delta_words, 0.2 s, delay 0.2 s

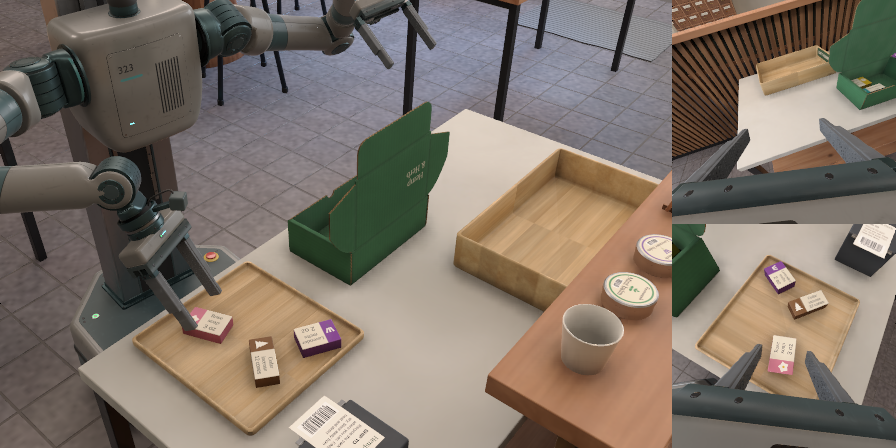R -238 865 904, 44 88 -15, -33 0 -94, 79. L 173 719 1618, 54 57 -61, -78 7 -62, 128. Base. Camera 927, 0 61 80, 100 1 0

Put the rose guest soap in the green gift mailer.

R right 7 down 37 near 1 tipaway 0 L right 0 tipaway 0 B500500500
